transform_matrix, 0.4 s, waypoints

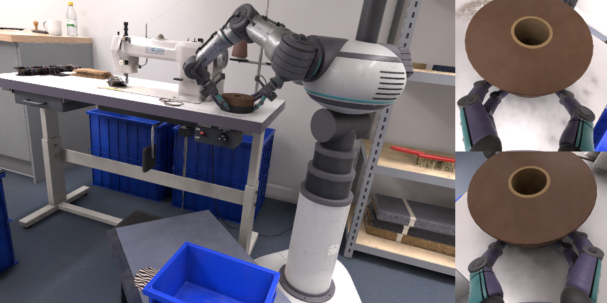R 360 76 445, 11 68 -73, 99 -17 0, 62, tips 0 -35 96, 8 45 95, -8 31 97. L 372 179 446, -5 -68 -73, -100 7 0, 62, tips 0 34 96, 8 -46 94, -8 -31 97. Camera -613 676 673, 83 -45 -34, -44 -89 9
right matrix: 0.121 0.986 0.114 0.360 0.717 -0.166 0.677 0.076 0.686 0.000 -0.727 0.445; gripper: 0.062; thumb: 0.000 -0.035 0.096; index: 0.008 0.045 0.095; middle: -0.008 0.031 0.097
left matrix: -0.054 -0.997 -0.047 0.372 -0.727 0.072 -0.683 0.179 0.685 -0.003 -0.729 0.446; gripper: 0.062; thumb: 0.000 0.034 0.096; index: 0.008 -0.046 0.094; middle: -0.008 -0.031 0.097

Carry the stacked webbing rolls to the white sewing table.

right matrix: 0.118 0.987 0.109 0.347 0.717 -0.161 0.678 0.051 0.687 -0.002 -0.727 0.460; gripper: 0.072; thumb: 0.000 -0.043 0.096; index: 0.008 0.041 0.097; middle: -0.008 0.042 0.097
left matrix: -0.057 -0.997 -0.055 0.366 -0.724 0.079 -0.685 0.203 0.688 0.000 -0.726 0.461; gripper: 0.072; thumb: 0.000 0.043 0.096; index: 0.008 -0.041 0.097; middle: -0.008 -0.042 0.097
